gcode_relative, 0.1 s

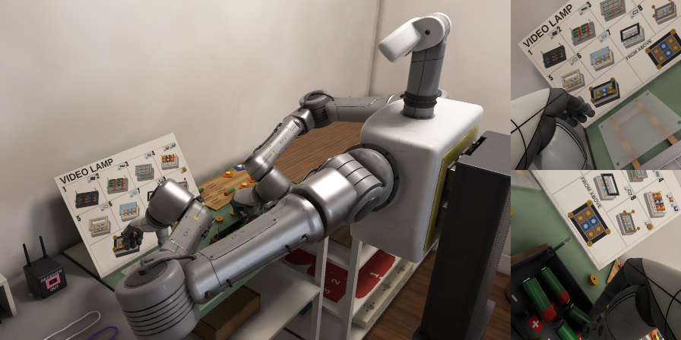R 539 -15 40, 13 -30 -94, 99 14 9, 0, tips 17 39 134, 17 61 135, 6 48 73, -11 44 63. L 537 351 124, 0 0 -100, -100 0 0, 104, tips 8 17 129, 25 -119 131, 6 -119 132, -11 -120 128. Base. Camera -246 914 830, 56 -70 -45, -78 -63 1

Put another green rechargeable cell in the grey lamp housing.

T1 M100 (middle) 0.0 0.1 -0.9
